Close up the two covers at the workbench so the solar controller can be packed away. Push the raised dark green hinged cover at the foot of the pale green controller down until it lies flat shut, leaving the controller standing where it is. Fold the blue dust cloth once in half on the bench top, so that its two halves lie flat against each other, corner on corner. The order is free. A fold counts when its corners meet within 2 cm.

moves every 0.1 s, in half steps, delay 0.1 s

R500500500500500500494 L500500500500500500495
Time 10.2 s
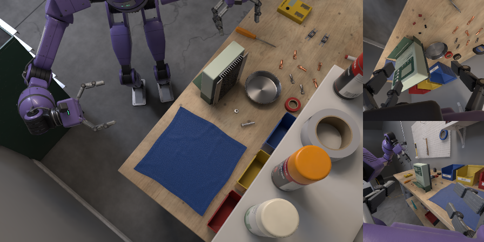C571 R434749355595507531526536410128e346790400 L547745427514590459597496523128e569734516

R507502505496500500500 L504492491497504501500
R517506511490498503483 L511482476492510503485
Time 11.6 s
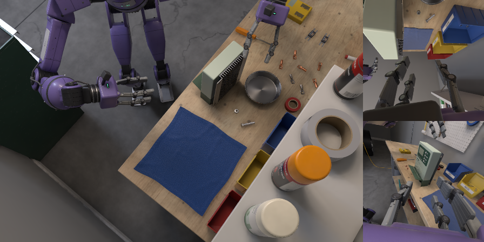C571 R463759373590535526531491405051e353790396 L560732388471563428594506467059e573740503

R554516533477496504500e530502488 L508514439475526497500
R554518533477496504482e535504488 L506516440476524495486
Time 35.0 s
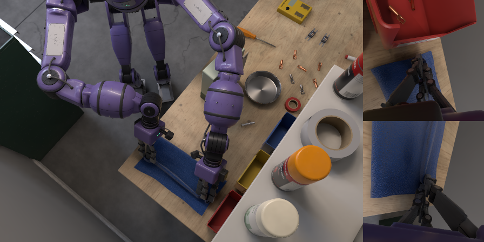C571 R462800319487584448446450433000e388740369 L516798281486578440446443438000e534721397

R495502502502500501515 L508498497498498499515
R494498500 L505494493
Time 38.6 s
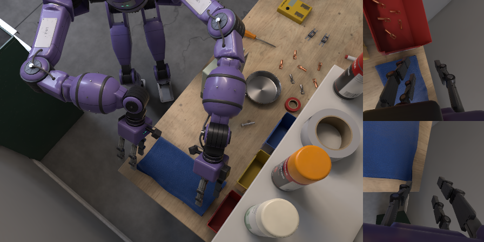C571 R453775313486584448446450433060e381728370 L515770279487578439446443438060e532709399

R493558484
R492570482
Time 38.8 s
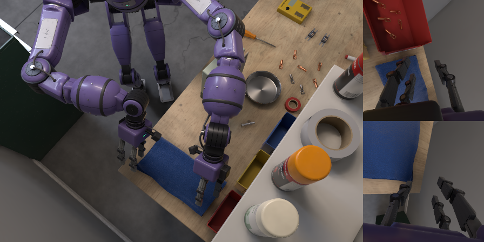C571 R452781311486584448446450433060e380731370 L515770279487578439446443438060e532709399

R491568484
R492558488
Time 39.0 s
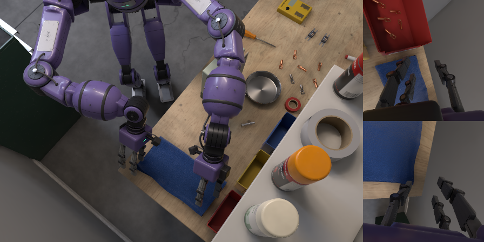C571 R451789309486584448446450433060e380735369 L515770279487578439446443438060e532709399

R490546492
R487534495
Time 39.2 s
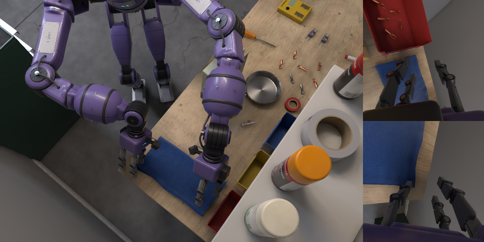C571 R450795308486584448446450433060e380738370 L515770279487578439446443438060e532709399

R487520495
R487510495
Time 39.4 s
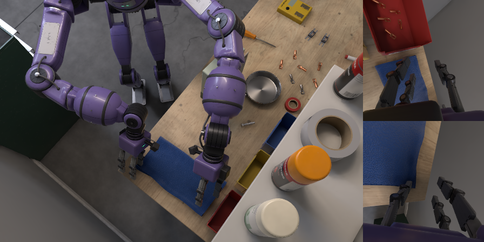C571 R449797308486584448446450433060e379738370 L515770279487578439446443438060e532709399

R488502493
R488500493
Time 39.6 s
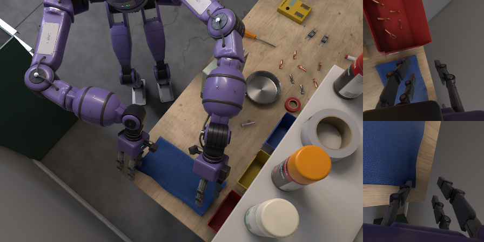C571 R447798307486584448446450433060e378739370 L515770279487578439446443438060e532709399

R486500492
R487498495
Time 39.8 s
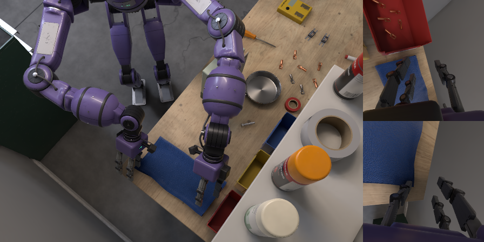C571 R446798306486584448446450433060e376739370 L515770279487578439446443438060e532709399

R491486496
R496470499
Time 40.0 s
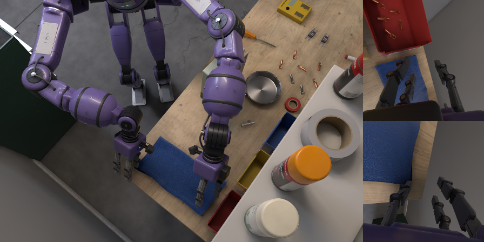C571 R444796306486584448446450433060e375738370 L515770279487578439446443438060e532709399

R503442503
R509420510
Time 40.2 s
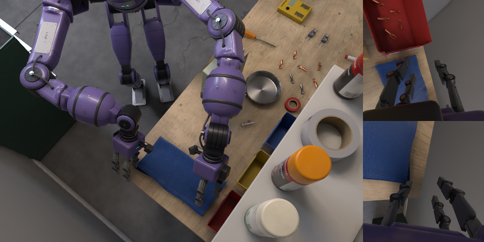C571 R444793306486584448446450433060e375737370 L515770279487578439446443438060e532709399

R516410521
R521414529e513448501
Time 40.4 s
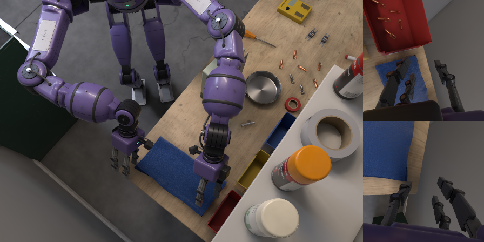C571 R446783307487584448446450433060e375733370 L515770279487578439446443438060e532709399

R520430527
R514454518
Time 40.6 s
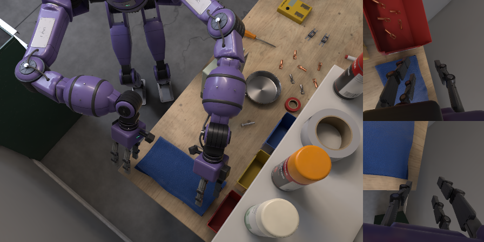C571 R448774311487584448446450433060e376727370 L515770279487578439446443438060e532709399

R507478509
hold
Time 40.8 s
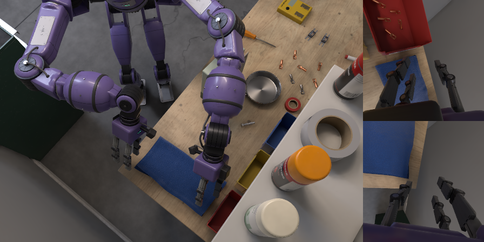C571 R449769313486584448446450433060e378724370 L515770279487578439446443438060e532709399

hold
hold
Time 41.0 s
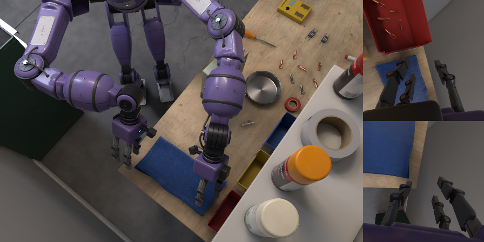C571 R449769313486584448446450433060e378724370 L515770279487578439446443438060e532709399

hold
hold
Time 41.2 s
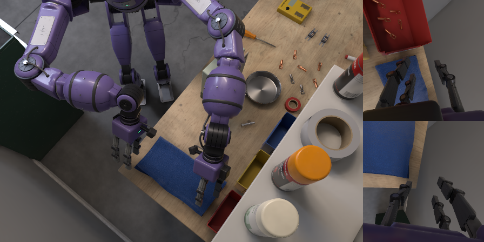C571 R449769313486584448446450433060e378724370 L515770279487578439446443438060e532709399

hold
hold
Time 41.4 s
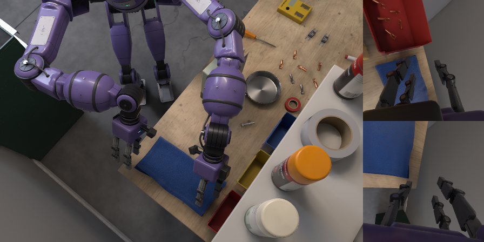C571 R449769313486584448446450433060e378724370 L515770279487578439446443438060e532709399

hold
hold
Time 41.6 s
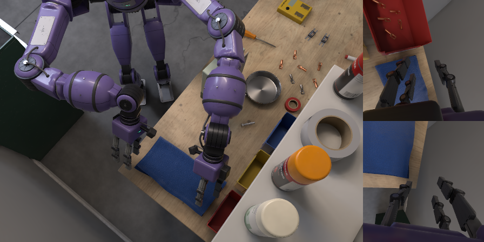C571 R449769312486584448446450433060e378724370 L515770279487578439446443438060e532709399

hold
hold
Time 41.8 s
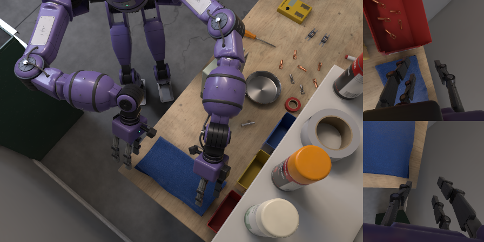C571 R449769313486584448446450433060e378724370 L515770279487578439446443438060e532709399

hold
hold
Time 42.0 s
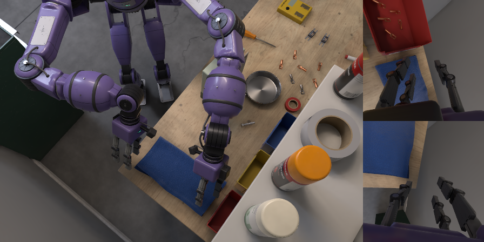C571 R449769312486584448446450433060e378724370 L515770279487578439446443438060e532709399

hold
hold
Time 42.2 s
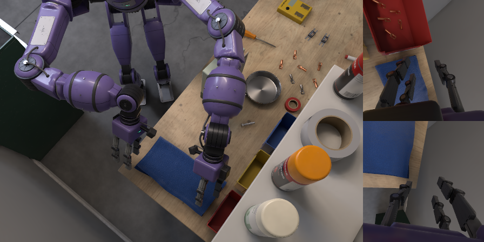C571 R449769312486584448446450433060e378724370 L515770279487578439446443438060e532709399

done
